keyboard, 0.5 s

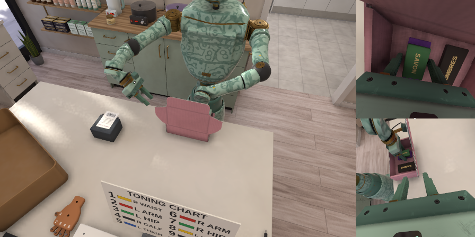R -148 713 737, 67 71 -21, -30 -1 -96, 36. L 103 918 731, -7 98 -19, -96 -1 29, 64. Base. Camera 938, -1 76 65, 100 1 0

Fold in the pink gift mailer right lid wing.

L> d28 r106 s7 k2 e11 j3 x6
